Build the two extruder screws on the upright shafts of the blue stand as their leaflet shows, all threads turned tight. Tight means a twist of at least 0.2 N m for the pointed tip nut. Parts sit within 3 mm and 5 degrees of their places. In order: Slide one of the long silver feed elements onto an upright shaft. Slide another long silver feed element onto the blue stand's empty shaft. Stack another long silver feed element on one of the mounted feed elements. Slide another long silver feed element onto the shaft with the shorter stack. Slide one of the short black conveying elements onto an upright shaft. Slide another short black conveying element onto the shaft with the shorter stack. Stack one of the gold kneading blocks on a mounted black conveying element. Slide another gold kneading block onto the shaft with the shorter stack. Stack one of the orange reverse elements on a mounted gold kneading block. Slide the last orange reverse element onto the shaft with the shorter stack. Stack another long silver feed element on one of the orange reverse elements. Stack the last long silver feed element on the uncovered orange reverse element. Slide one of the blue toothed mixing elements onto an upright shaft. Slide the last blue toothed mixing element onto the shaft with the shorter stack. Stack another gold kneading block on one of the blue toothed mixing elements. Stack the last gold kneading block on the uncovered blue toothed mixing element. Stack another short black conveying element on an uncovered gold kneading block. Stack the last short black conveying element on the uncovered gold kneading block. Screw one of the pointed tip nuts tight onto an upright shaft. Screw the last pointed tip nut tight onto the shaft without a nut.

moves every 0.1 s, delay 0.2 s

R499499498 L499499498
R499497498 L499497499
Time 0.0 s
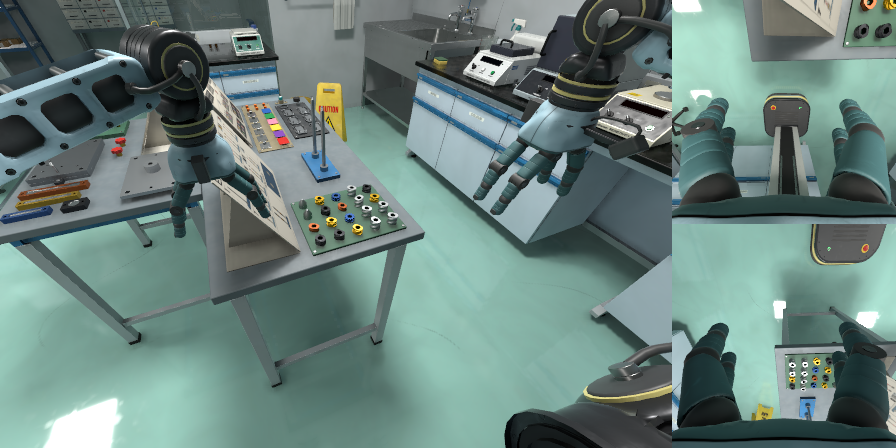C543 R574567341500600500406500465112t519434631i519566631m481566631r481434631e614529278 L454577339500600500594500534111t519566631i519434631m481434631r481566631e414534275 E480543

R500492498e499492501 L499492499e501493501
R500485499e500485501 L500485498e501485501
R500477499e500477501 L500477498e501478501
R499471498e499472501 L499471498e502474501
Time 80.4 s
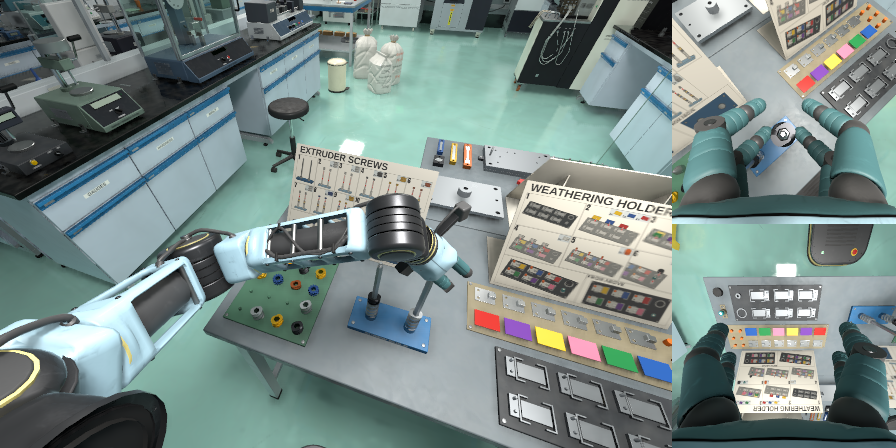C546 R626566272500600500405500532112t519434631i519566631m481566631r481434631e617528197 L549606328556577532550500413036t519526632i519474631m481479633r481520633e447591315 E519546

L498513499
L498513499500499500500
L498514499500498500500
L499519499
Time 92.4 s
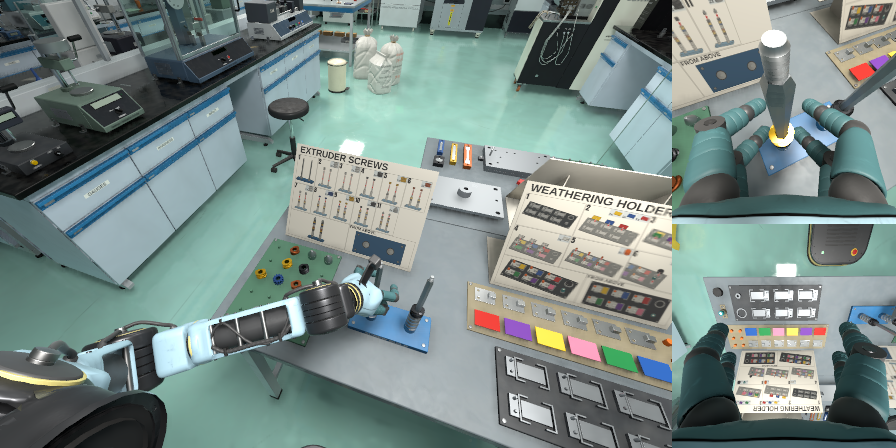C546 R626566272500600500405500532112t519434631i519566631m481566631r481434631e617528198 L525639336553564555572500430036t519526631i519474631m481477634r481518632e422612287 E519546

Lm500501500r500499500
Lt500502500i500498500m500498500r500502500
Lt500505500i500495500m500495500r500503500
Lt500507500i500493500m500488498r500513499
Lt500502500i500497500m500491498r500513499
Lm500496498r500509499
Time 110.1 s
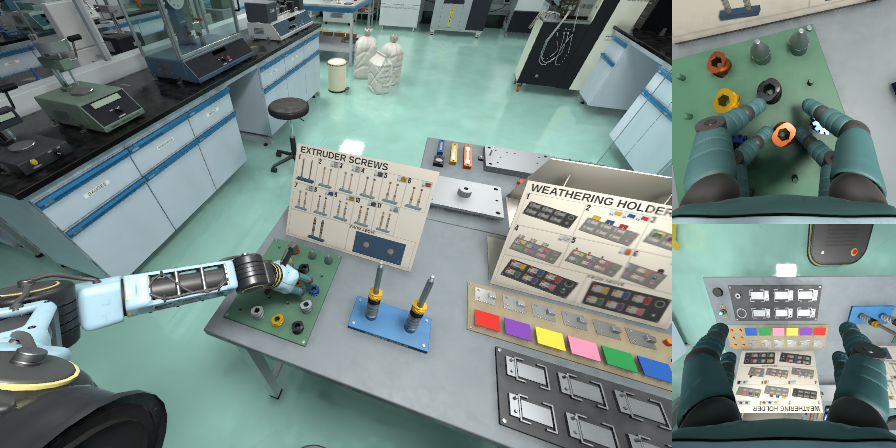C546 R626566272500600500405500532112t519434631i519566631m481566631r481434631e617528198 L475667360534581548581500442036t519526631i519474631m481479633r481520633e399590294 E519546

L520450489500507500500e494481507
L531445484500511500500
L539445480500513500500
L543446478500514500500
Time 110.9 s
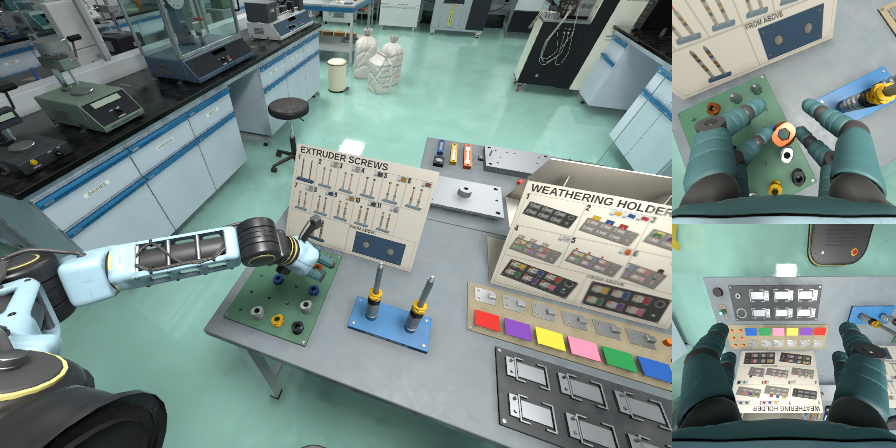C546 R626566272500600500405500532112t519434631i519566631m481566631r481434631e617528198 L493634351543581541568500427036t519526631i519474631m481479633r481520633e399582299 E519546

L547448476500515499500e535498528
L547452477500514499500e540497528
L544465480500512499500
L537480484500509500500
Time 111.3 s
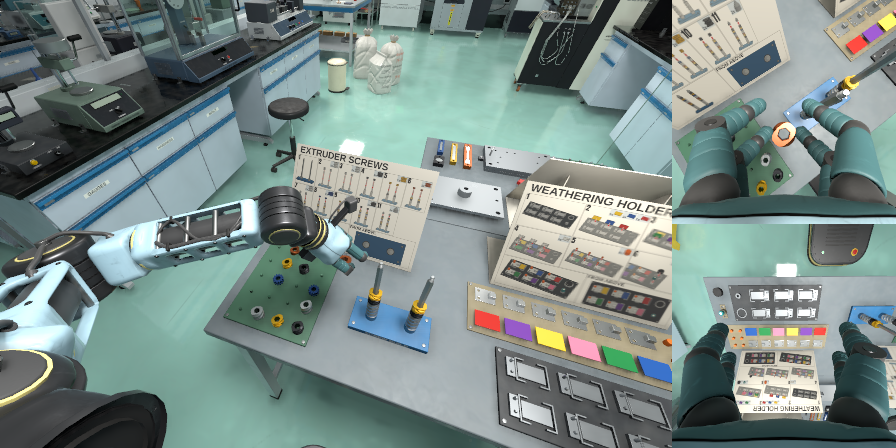C546 R626566272500600500405500532112t519434631i519566631m481566631r481434631e617528198 L510615342549581532555500416036t519526631i519474631m481479633r481520633e409583308 E519546

L525492490
L514497495
L505500498
hold
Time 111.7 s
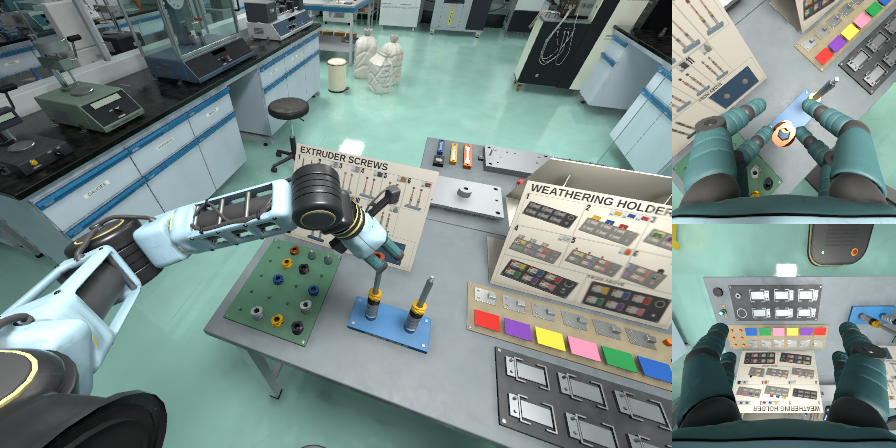C546 R626566272500600500405500532112t519434631i519566631m481566631r481434631e617528197 L524606336552581526544500410036t519526631i519474631m481479633r481520633e422583315 E519546

hold
hold
hold
hold
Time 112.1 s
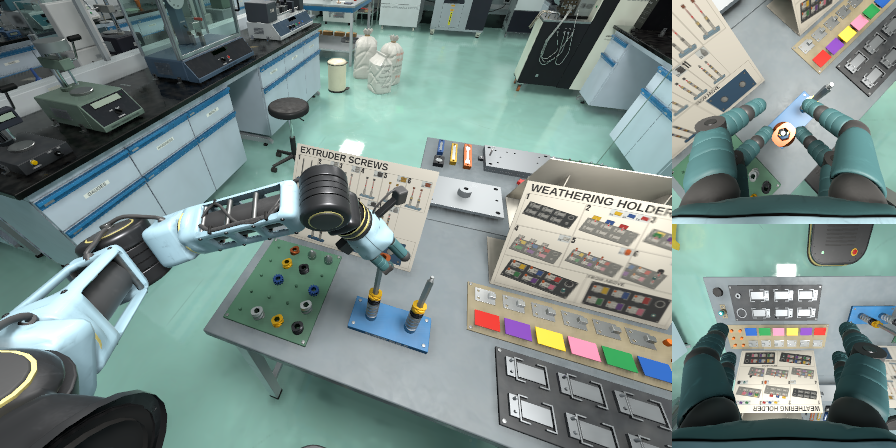C546 R626566272500600500405500532112t519434631i519566631m481566631r481434631e617528197 L526606336553581526544500410036t519526631i519474631m481479633r481520633e424583315 E519546

L498499499
hold
hold
L498499499
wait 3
L499503500
L500506500
L500510500
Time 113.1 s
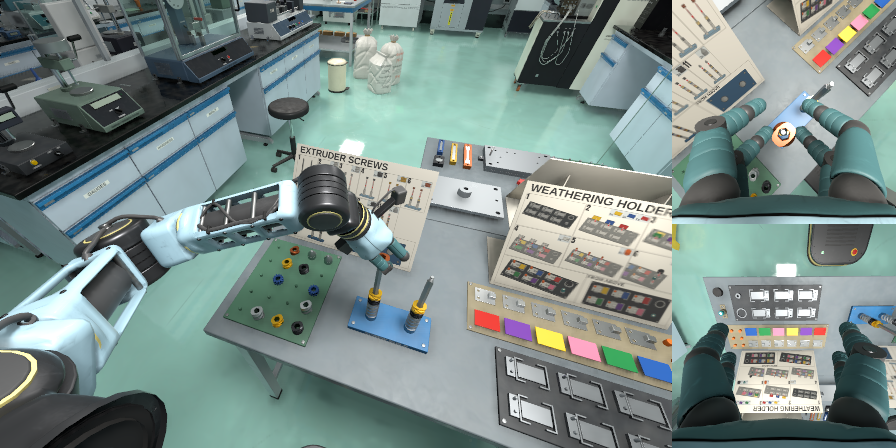C546 R626566272500600500405500532112t519434631i519566631m481566631r481434631e617529197 L525606336553581526544500410036t519526631i519474631m481479633r481520633e423583315 E519546

L499512500
L499513500
L498513499
L499513499500498500500
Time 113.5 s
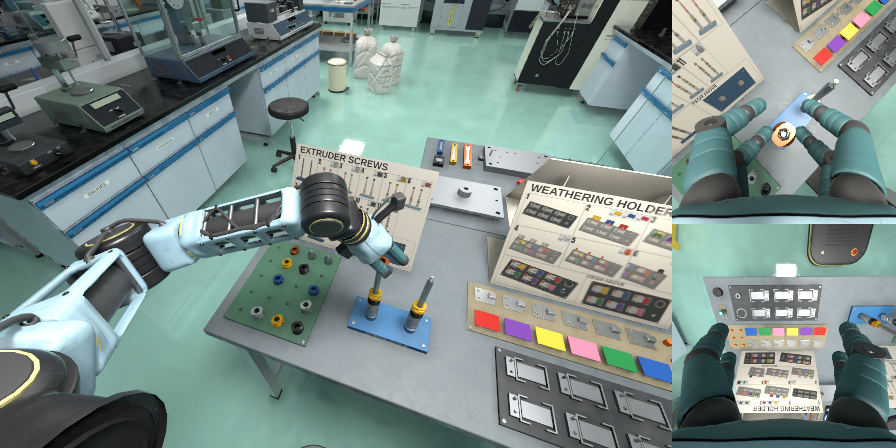C546 R626566272500600500405500532112t519434631i519566631m481566631r481434631e617528197 L526610336553581526544500410036t519526631i519474631m481479633r481520633e423585315 E519546

L499513499500496500500
L499518499500496500500
L498524499
L498528499501499498500
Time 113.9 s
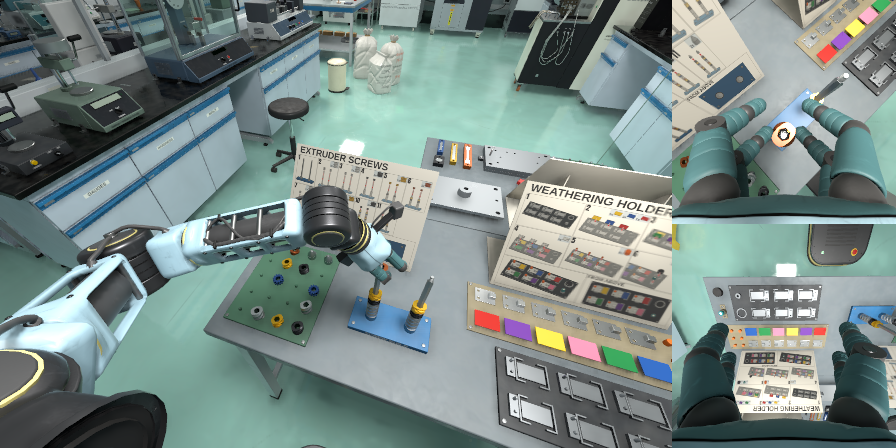C546 R626566272500600500405500532112t519434631i519566631m481566631r481434631e617528197 L526615336552581527546500411036t519526631i519474631m481479633r481520633e423587313 E519546

L498529499502500496500
L498530499e493509491
L498531499e496508493
L499527499e499507495
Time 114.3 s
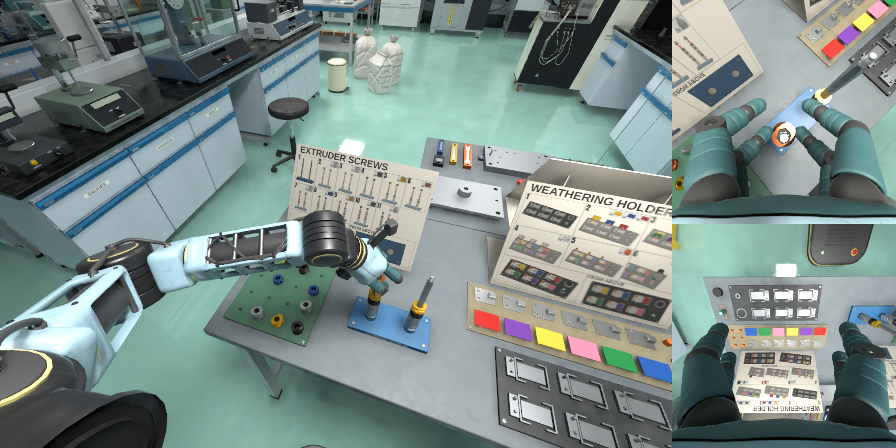C546 R626566272500600500405500532112t519434631i519566631m481566631r481434631e617528197 L526625336554579529548500412036t519526631i519474631m481479633r481520633e421591310 E519546

L499521499
L499513499
L499507499
hold
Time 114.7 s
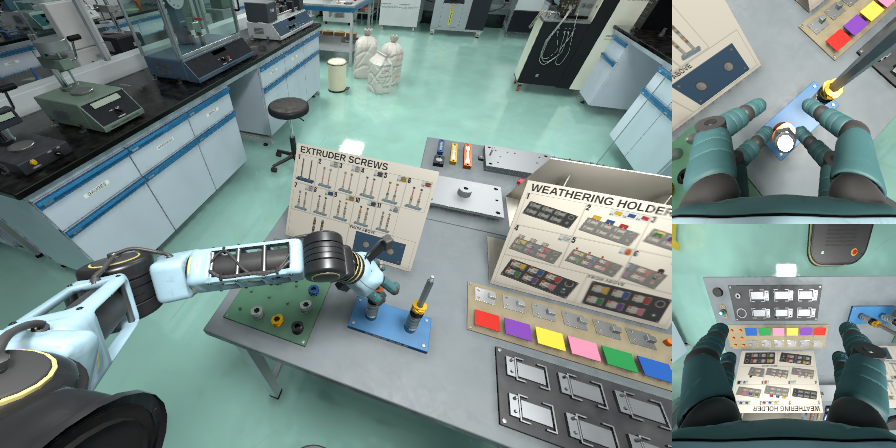C546 R626566272500600500405500532112t519434631i519566631m481566631r481434631e617528197 L526635336554579529547500412036t519526631i519474631m481479633r481520633e420593308 E519546

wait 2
L499500500m500507498r500493498
Lm500502499r500498499
Lt500501500i500499500m500499500r500501500
Lt500504500i500496500m500497500r500503500
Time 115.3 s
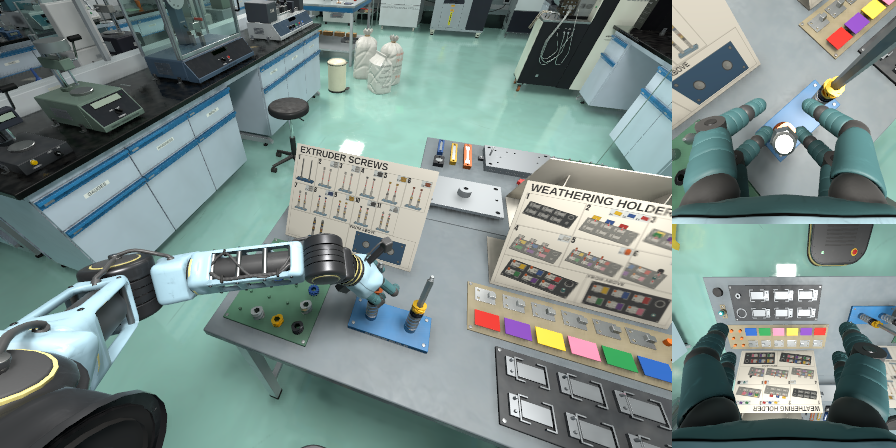C546 R626566272500600500405500532112t519434631i519566631m481566631r481434631e617528198 L526635336554579529547500412036t519526631i519474631m481479633r481520633e420594308 E519546

L499499499t500506500i500494500m500495500r500505500
Li500494500m500487498r500514498
Lt500501500i500499500m500491498r500510498
Lm500495498r500505498
L498499499t500496500i500504500m500504499r500495499
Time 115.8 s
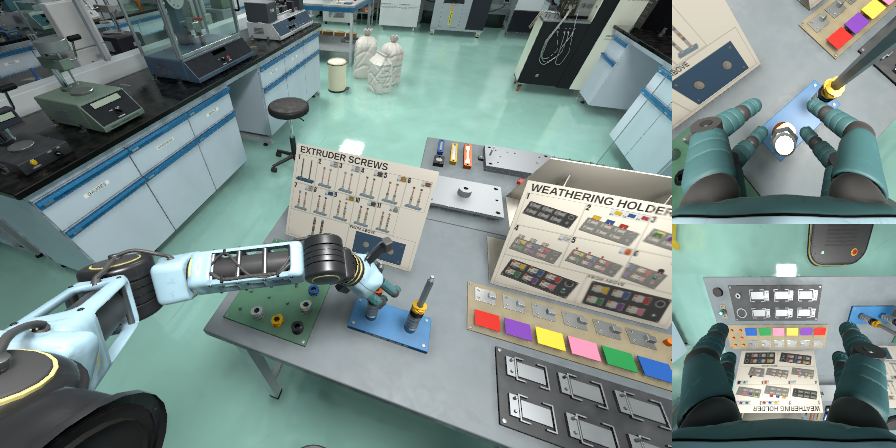C546 R626566272500600500405500532112t519434631i519566631m481566631r481434631e617528198 L526635336554579529547500412047t519532631i519468631m481471633r481530633e420594308 E519546

L489499495t500495499i500507499m500510498r500491498
L476500489t500497500i500503500m500503500r500497500
L459502489500499500500t500493499i500510498m500509498r500491498
L446506495500497500500t500499500i500500501m500499500r500500501
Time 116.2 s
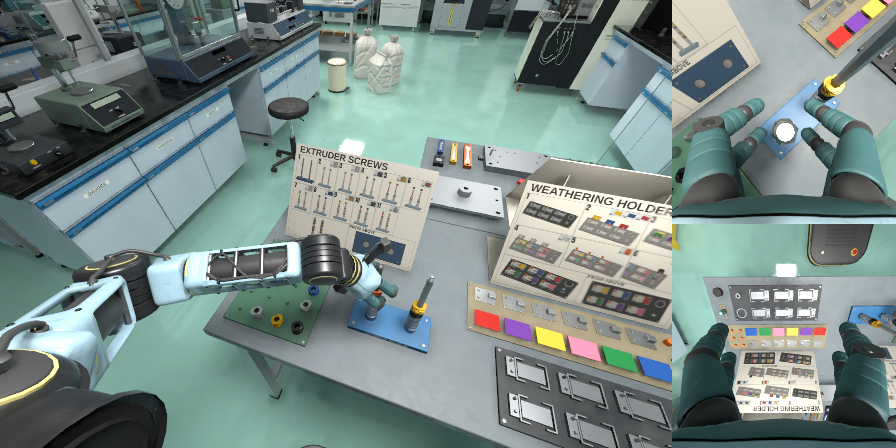C546 R626566272500600500405500532112t519434631i519566631m481566631r481434631e617528197 L523635335554579529547500412038t519527631i519473631m481474631r481527631e419594307 E519546

L445512514500491500500t500501500i500499500r500501500
L452517534500485499500m500497501e474484487
L459520549500480499500i500498500
L462520555501478500500
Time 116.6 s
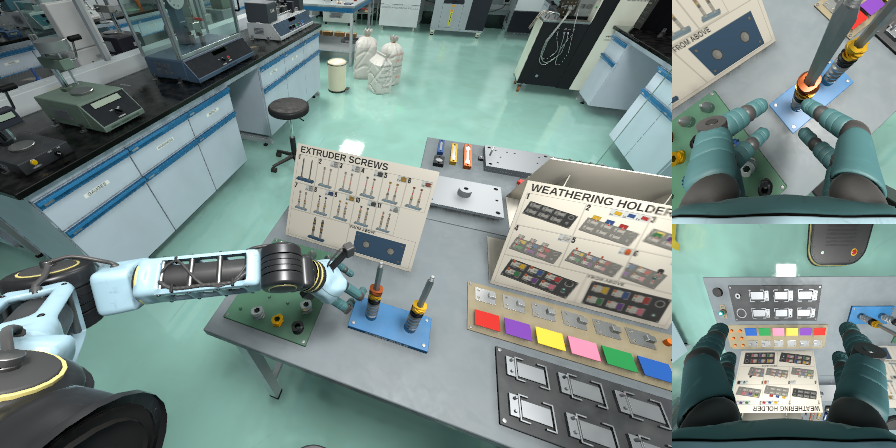C546 R626566272500600500405500532112t519434631i519566631m481566631r481434631e618528198 L506638337552578533554500416035t519526631i519475631m481475630r481525631e405588301 E519546

L463519556501477500500
L463517556502477500500
L463517555501477500500
L463517555502477500500e510507505
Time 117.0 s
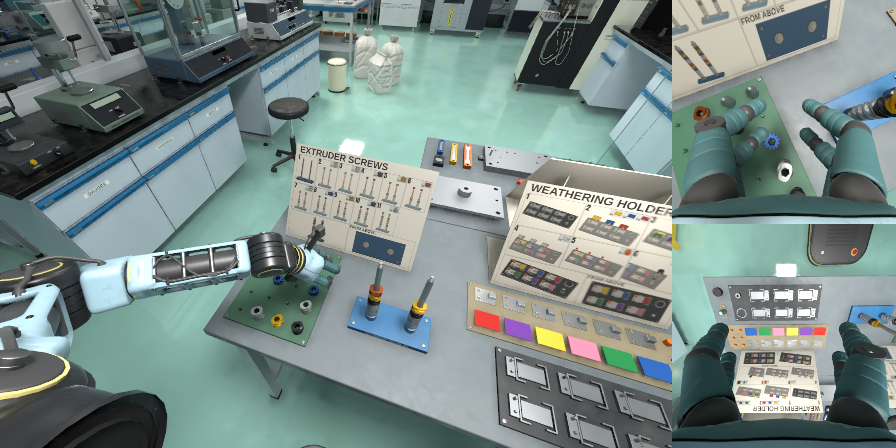C546 R626566272500600500405500532112t519434631i519566631m481566631r481434631e617528197 L492646357542578546574500433036t519527631i519474631m481474631r481527631e401587298 E519546

L463517556502477499500
L464517555502477499500
L468516547501480500500
L475514536501485500500
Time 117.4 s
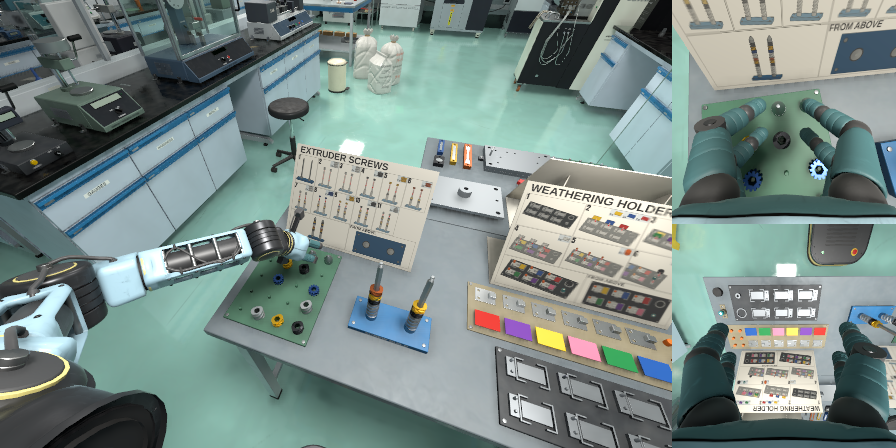C546 R626566272500600500405500532112t519434631i519566631m481566631r481434631e617528198 L478652378528577557590500456036t519527631i519474631m481474631r481527631e404589300 E519546

L484510522501491500500
L491506512501495500500
hold
hold
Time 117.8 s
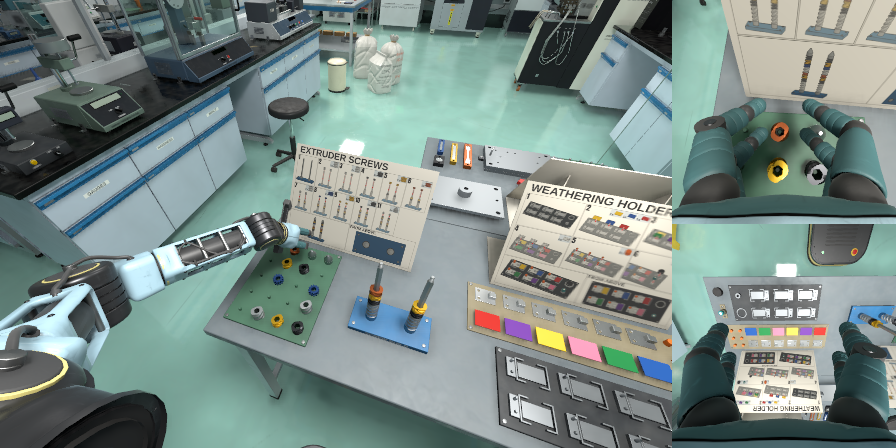C546 R626566271500600500405500532112t519434631i519566631m481566631r481434631e617528197 L470657390518577561596499472036t519527631i519474631m481474631r481527631e410592302 E519546

hold
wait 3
L501499499
hold
hold
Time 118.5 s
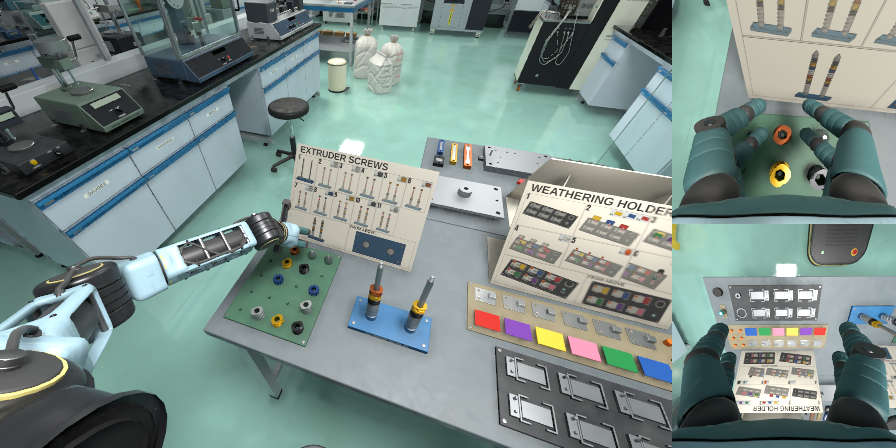C546 R626566272500600500405500532112t519434631i519566631m481566631r481434631e617528197 L469658391517577562596500474036t519527631i519474631m481474631r481527631e411593302 E519546

hold
L499510499
L499520499
L499524499
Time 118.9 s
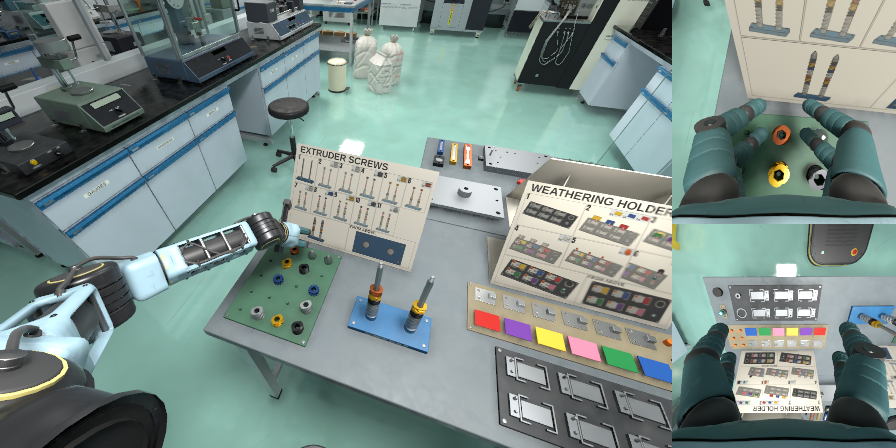C546 R626566272500600500405500532112t519434631i519566631m481566631r481434631e617528197 L470657391517577562596500473036t519527631i519474631m481474631r481527631e411593302 E519546

L499520499
L499513499
L499507499
L499503499
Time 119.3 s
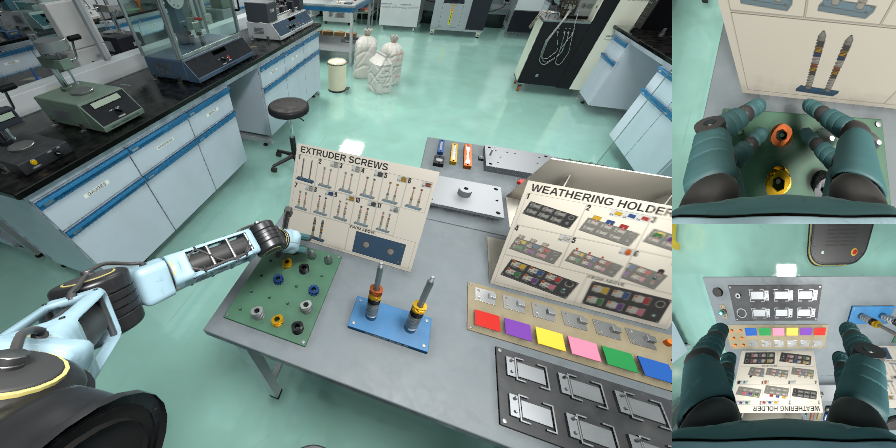C546 R626566272500600500405500532112t519434631i519566631m481566631r481434631e617528197 L470665391517577562596500473036t519527631i519474631m481474631r481527631e414596302 E519546

hold
hold
hold
Lm500508500r500493501
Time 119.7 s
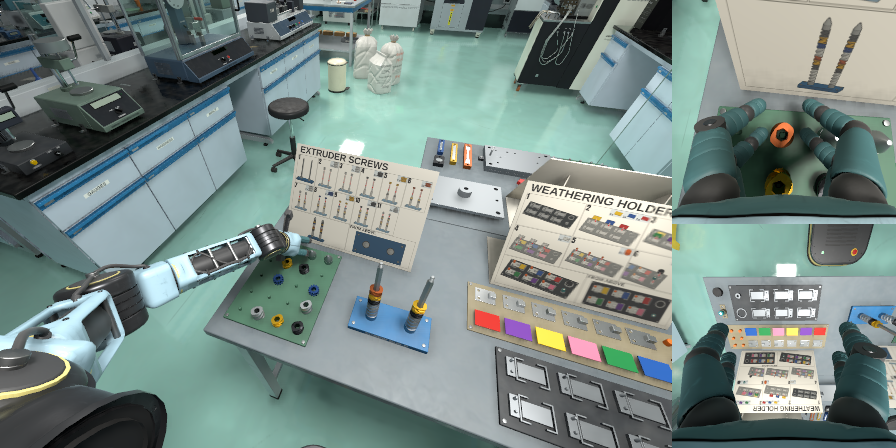C546 R626566272500600500405500532112t519434631i519566631m481566631r481434631e617528197 L469667391517577562596500473036t519527631i519474631m481474631r481527631e415597302 E519546

hold
Lm500508500r500492500
Lm500508500r500492500
Lm500509499r500490499
Lm500510499
Lm500512497
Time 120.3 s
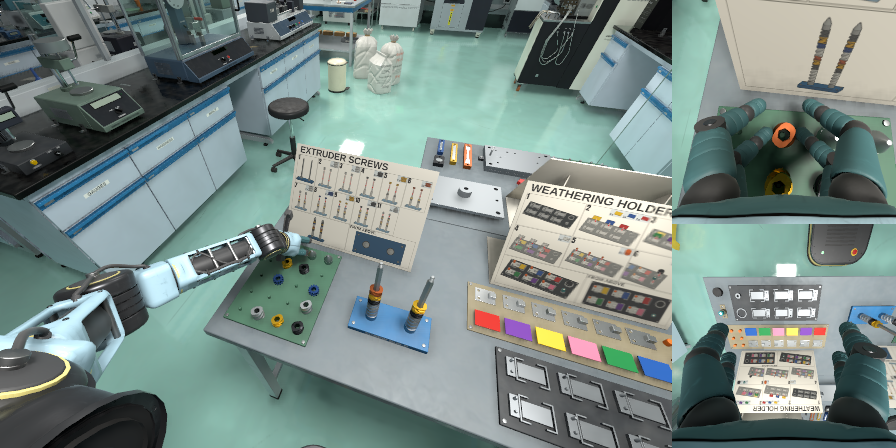C546 R626566272500600500405500532112t519434631i519566631m481566631r481434631e617528197 L469667391517577562596500473036t519527631i519474631m481479632r481521632e415597302 E519546

Lm500514496
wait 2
L500494500e498495503
L501486499
L504472496500502500500
L510460491500504500500
